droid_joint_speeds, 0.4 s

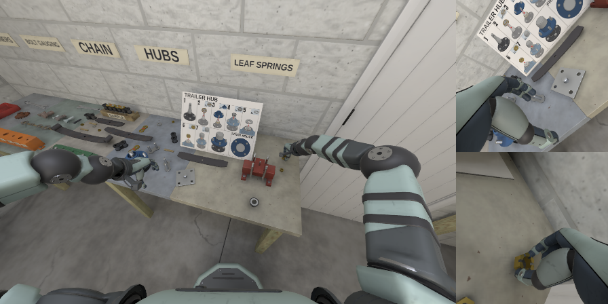R joints 102 30 36 66 22 0 -40, 659 -300 21, -1 0 -100, 100 -3 -1, 11, tips 13 23 104, 12 57 105, 5 37 54, -8 34 50. L joints 163 63 14 132 41 9 -47, 436 294 166, 0 -1 -100, -98 19 0, 63, tips 13 -1 105, 20 -77 105, 5 -77 105, -8 -34 55. Torso joints 765. Base. Camera 133 2 646, 66 1 -75, 1 -100 0

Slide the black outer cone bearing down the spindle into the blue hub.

[0.55, 0.33, -0.11, 0.55, 0.16, 0.01, -0.10, 1.00, 0.000, 0.000, 0.000, 0.000, 0.000, 0.000, 0.000, 0.003, -0.004, 0.000, 0.001, -0.004, -0.61, -0.47, 0.46, 0.15, -0.35, 0.18, 0.14, 0.35, 0.000, -0.017, 0.000, -0.001, 0.011, 0.000, 0.000, 0.010, -0.001, 0.000, 0.000, 0.000, -0.001, 0.000, 0.000, 0.000]
